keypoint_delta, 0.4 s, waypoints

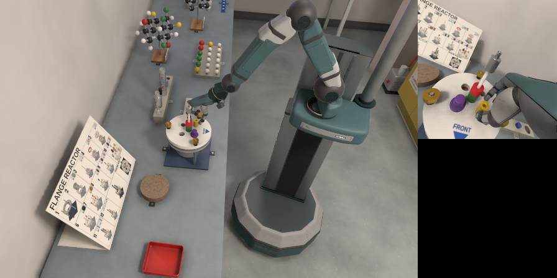R -4 992 992, -11 97 -21, -95 -4 32, 16, tips 15 26 124, 15 69 126, 6 44 75. Base. Camera 1173, 4 74 67, 100 -5 0

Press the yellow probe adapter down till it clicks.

R500500500494500502507500498t500504500i500493500m500500500 B500500500
